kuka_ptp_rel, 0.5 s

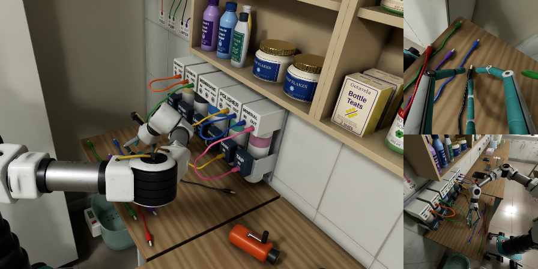R joints 98 40 -107 94 -54 52 -143, 529 48 44, -10 62 -78, 99 4 -10, 30, tips 0 -22 199, 18 10 199, -19 11 200. Torso joints 288. Base. Camera 126 -899 780, 51 67 -54, 82 -57 8

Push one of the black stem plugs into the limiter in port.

PTP_REL {A1 -3.97, A2 -2.31, A3 0.37, A4 -3.65, A5 -0.36, A6 -0.30, A7 -3.82}
GRIP(24.9)
SET_thumb({thumb_x 0.0, thumb_y 2.5, thumb_z 0.5})
SET_index({index_x -2.9, index_y -1.7, index_z -0.6})
SET_middle({middle_x 4.2, middle_y -2.5, middle_z -0.5})
